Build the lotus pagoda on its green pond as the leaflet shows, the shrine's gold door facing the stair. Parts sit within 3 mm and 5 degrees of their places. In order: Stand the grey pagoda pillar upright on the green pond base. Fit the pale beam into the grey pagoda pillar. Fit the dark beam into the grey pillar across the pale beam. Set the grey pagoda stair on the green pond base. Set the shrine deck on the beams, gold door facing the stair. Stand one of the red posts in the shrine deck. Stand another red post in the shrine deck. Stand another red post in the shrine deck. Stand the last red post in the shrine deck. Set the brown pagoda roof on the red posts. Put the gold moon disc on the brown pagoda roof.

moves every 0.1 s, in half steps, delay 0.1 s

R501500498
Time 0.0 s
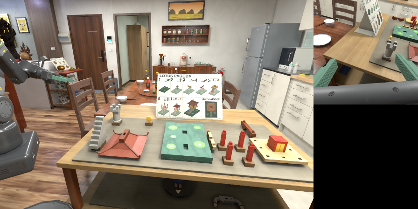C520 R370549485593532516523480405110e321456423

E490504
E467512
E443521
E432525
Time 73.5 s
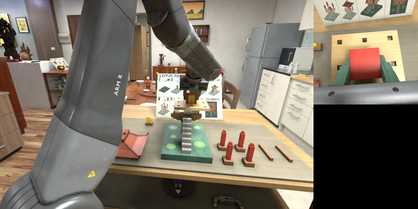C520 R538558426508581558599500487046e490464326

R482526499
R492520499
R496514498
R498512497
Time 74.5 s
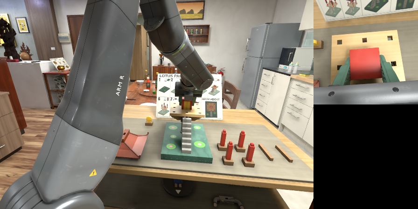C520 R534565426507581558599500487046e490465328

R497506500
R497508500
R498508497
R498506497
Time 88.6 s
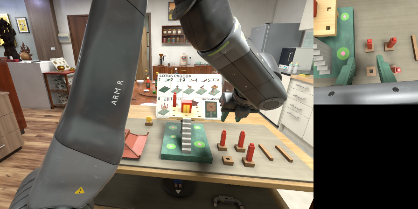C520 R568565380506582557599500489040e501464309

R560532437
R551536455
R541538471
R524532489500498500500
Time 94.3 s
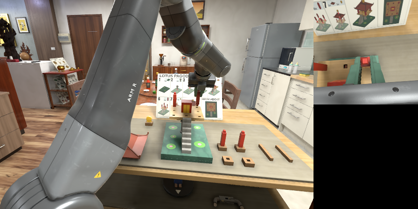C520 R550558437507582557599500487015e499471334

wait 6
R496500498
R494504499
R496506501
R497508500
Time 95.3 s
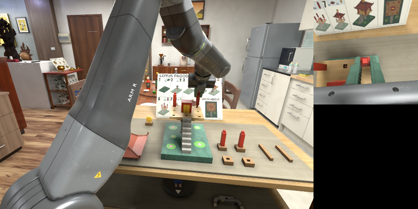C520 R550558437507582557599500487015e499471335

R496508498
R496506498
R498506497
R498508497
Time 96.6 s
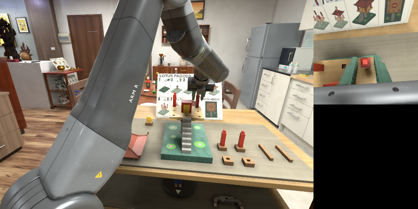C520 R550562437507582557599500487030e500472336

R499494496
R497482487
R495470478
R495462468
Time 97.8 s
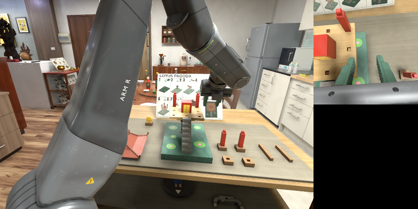C520 R557560411507582557599500487040e499466321

R534548427497500500500
R530544441
R523540459497500500500
R514534479
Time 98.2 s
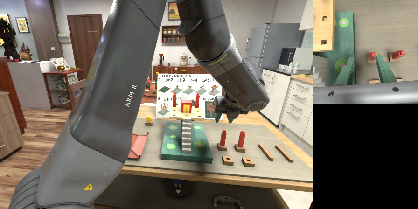C520 R566571394507583555599500488040e505468317

R508528497
R502520506
R499512508
hold
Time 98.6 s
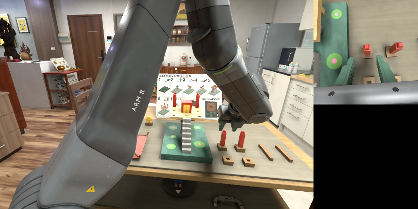C520 R569579391507584554599500488040e510470318

R498500501
hold
hold
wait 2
R502516509
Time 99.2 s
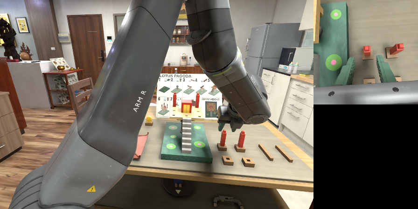C520 R569580392507584554599499488040e510471319

R505534519
R505540526
R503538526503502500500
R503532520
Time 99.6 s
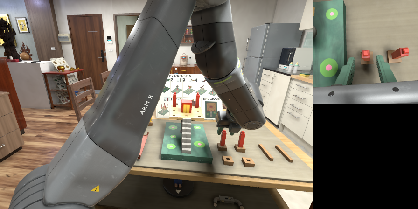C520 R571586395507584554599500488040e514475323

R501522514500500500500
R500514510
R499506506
R498502501
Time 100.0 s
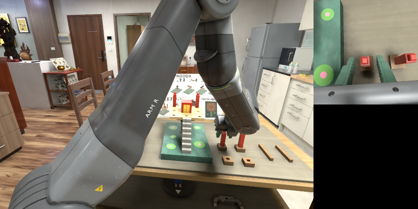C520 R571592399507583555599500488040e518478327

hold
hold
R496498498500500500460
hold
hold
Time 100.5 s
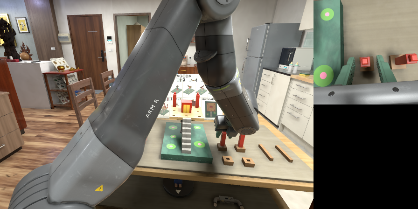C520 R571593400507583555599500488040e518479327

hold
hold
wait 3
R499482498
R499464498
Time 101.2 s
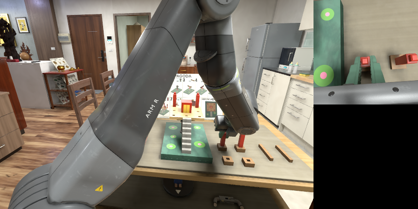C520 R571593400507583555599500488015e518479327

R497444500
R493428501
R486412501
R475406504
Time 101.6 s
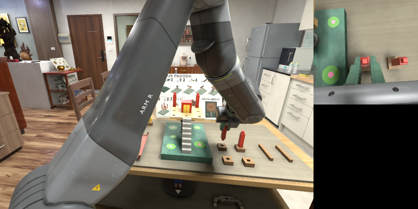C520 R571581400507583555599500487015e512474323

R461408508500500500500
R447414514
R432426518
R421438519
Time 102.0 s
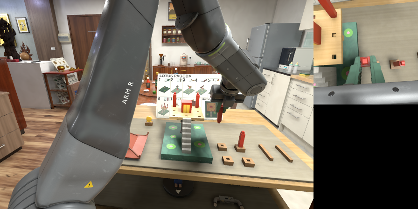C520 R563561402507583555599500487015e499465318

R412450521
R408460522500500500500
R405472524
R403482523
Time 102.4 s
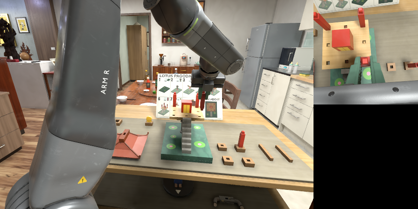C520 R544550406508583555599499487015e485460314

R408494522
R418506519
R438522515
R457532511501502502500
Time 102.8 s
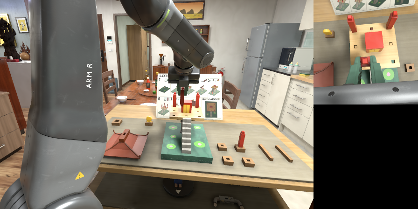C520 R524549411508583555599499487015e476457311

R478534505
R490528500500500500500
R497522500
R499514498
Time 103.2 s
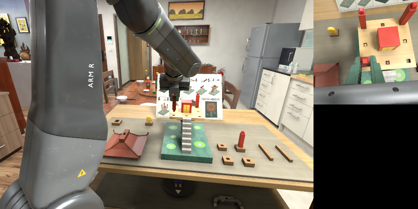C520 R518556413508583555599500486015e476458313

R499506498
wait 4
R499500498
R500500500
hold
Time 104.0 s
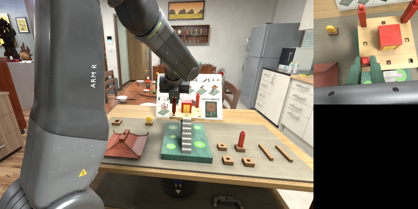C520 R518558413508583555599500486015e477458314

hold
hold
R499500498
R498504497500498500500
R498508497
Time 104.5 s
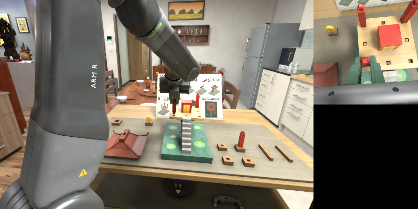C520 R519558413508583555599500487015e477458315

R499508498
R499508498
R498510497
R498510497
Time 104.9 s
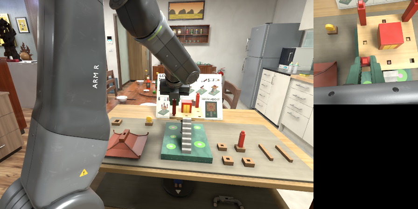C520 R518560413507583555599500487015e478458315

R497508500
R497506500
R499502498
hold
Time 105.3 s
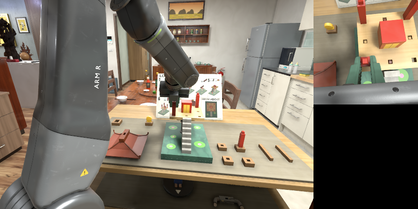C520 R518562413507583555599500487015e478459316

hold
R500498500500500500515
hold
hold
hold
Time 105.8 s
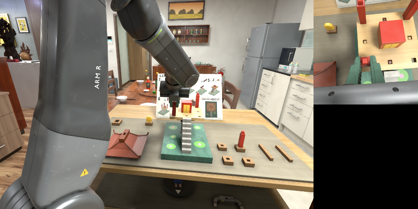C520 R519562413507583555599500487017e478459317

hold
hold
R498496497
R496484488
R495470478
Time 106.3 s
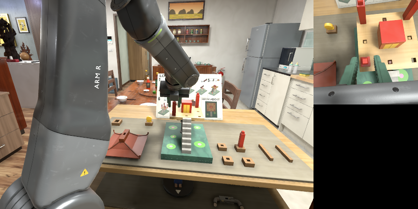C520 R519562413507583555599500487030e478459316

R501464472
R509466470500500500510
R534480468
R558494467
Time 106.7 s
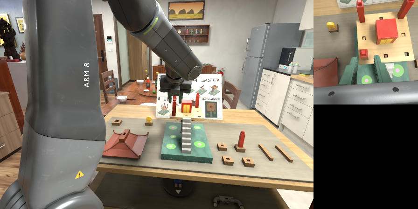C520 R519555407507583555599500487030e474457310

R580506465500498500500
R593514463
R599520461502500499500
R600524462
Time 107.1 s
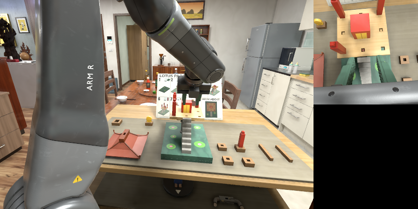C520 R536556399506583555599500488040e481458310

R600526465
R599528468
R598532469502498499500
R596534470
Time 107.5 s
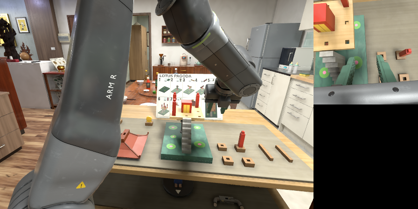C520 R556561393506583556599500488040e495462312

R594536474
R588538479
R571540490
R553540499
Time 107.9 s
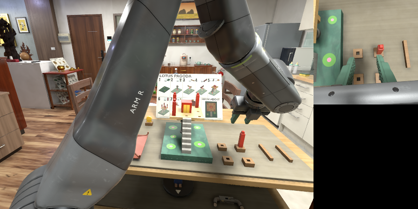C520 R581570386506582556599500489040e512471314

R531536506
R513528510502500499500
R503518510
R499512508
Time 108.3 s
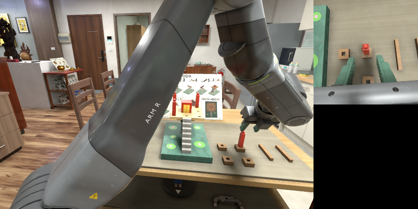C520 R589578387506582557599500490040e521477317

R498506504
hold
hold
hold
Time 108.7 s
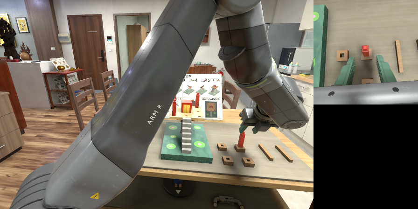C520 R589580389506582557599500490040e522478318

R500514513500502500500
R500532526500504500500
R501540530500504500500
R501538527500504500500
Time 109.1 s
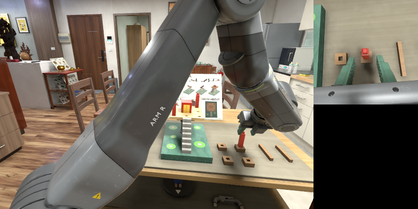C520 R589585392507582557599500488040e524480320

R499532521
R500522516
R499514508
R499506506
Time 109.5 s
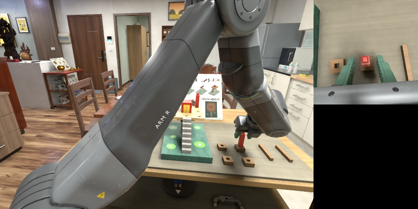C520 R590592397508582556599500486040e527485324

hold
R497500500
R499500498500500500460
hold
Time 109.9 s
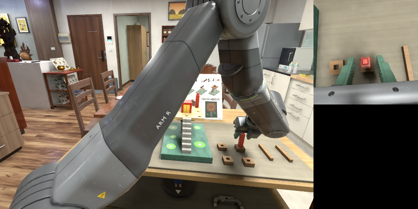C520 R590593397508582557599500486040e527485325

hold
hold
hold
hold
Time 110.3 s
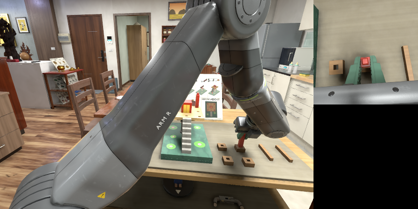C520 R590593397508582556599500486015e528486325

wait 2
R497480500
R496460498
R492442499
R482428504
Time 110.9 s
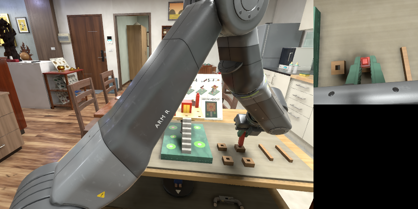C520 R590590398508582556599500486015e526484324

R462420510
R443418515
R428422518
R419430520
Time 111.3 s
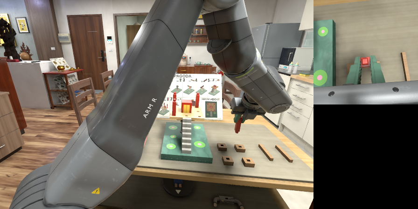C520 R582572400508582556599500486015e515474321

R413440522
R410446522
R413454522
R419464520500498500500
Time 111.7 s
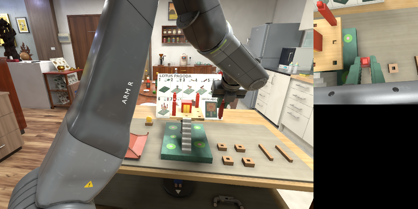C520 R564558404508582556599500486015e499465318

R430480517
R443494515
R465508510500500500500
R482518504
